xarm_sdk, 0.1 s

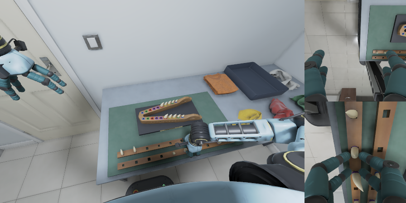R 264 -254 59, 0 -7 -100, 100 -1 0, 14, tips 19 -16 130, 19 14 129, -19 15 129, -19 -15 129. L 469 301 430, 0 0 -100, 0 -100 0, 112, tips 19 66 131, 19 -66 131, -19 -66 131, -19 66 131. Base. Head -12 52. Camera 127 -16 711, 60 -13 -79, -21 -98 0
right.set_servo_cartesian([263.5, -253.9, 59.1, -179.9, 4.2, 89.4])
right.set_gripper_position(107)
right.move_thumb(18.8, -16.2, 129.6)
right.move_index(18.6, 14.1, 129.5)
right.move_middle(-18.6, 14.9, 129.3)
right.move_ring(-18.6, -15.0, 129.3)
left.set_servo_cartesian([468.9, 300.6, 429.9, -179.9, 0.1, 0.0])
left.set_gripper_position(850)
left.move_thumb(18.6, 66.1, 131.0)
left.move_index(18.6, -66.1, 131.0)
left.move_middle(-18.6, -66.1, 131.0)
left.move_ring(-18.6, 66.1, 131.0)
base.move(0.0, 0.0, 0.0)
head.move(-12.0, 52.0)

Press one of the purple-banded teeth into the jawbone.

right.set_servo_cartesian([263.5, -253.6, 49.8, -180.0, 4.1, 89.4])
right.set_gripper_position(78)
right.move_thumb(18.8, -15.2, 131.6)
right.move_index(18.6, 13.1, 131.5)
right.move_middle(-18.6, 13.9, 131.3)
right.move_ring(-18.6, -14.0, 131.3)
left.set_servo_cartesian([468.6, 300.9, 429.9, -180.0, 0.2, 0.0])
base.move(-0.1, 0.0, 0.0)
